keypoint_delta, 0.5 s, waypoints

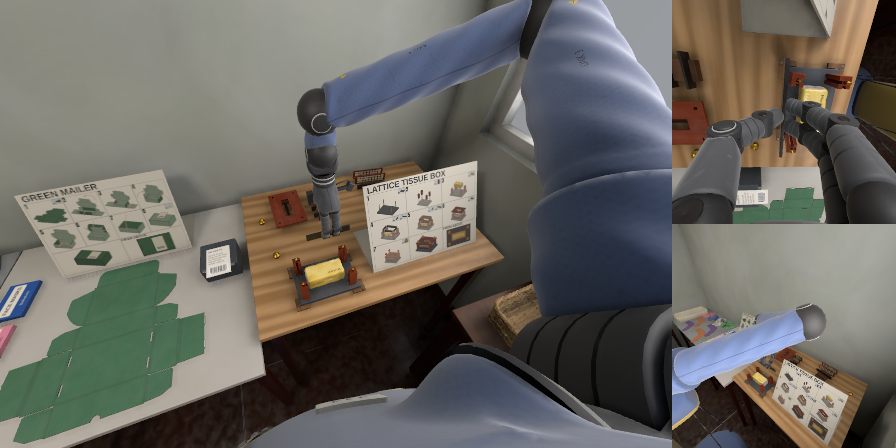R -26 590 508, 3 100 -5, 32 -6 -95, 0, tips 0 -12 176, 15 10 178, -15 10 178. Base. Head -19 48. Camera 1587, 0 75 67, 100 0 0

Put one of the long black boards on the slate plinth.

R502522378500501496500500496t500518491i500486494m500486494 B500500500
